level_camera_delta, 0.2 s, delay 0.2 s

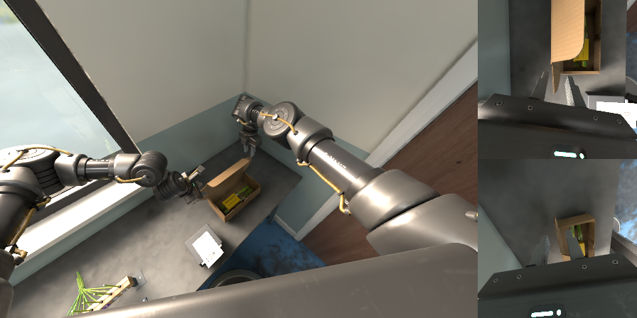R 55 601 563, 1 100 -3, 69 -3 -72, 33. L -159 601 345, 23 87 44, 50 28 -82, 33. Base. Head -9 49. Camera 816, 0 76 65, 100 0 0

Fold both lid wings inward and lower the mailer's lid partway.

R499501502501500500500 L484503502448475517500 B500500500
